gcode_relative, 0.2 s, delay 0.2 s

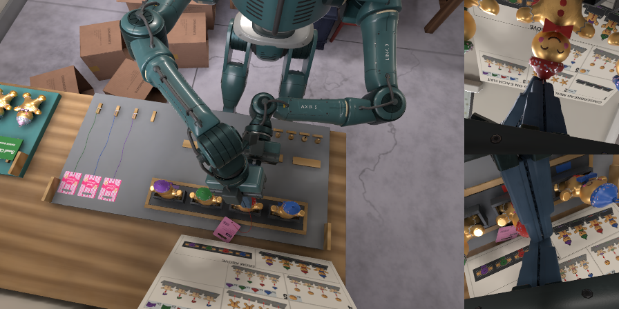R 628 -5 169, 24 30 -92, 0 95 31, 0. L 599 -1 166, 98 1 -18, -1 100 0, 1. Base. Camera 733 -22 746, -35 -6 -94, -17 98 1

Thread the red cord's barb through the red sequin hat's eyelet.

T1 G91 G1 X0.0 Y0.0 Z0.0 A0.0 B0.0 C0.0 S13.4
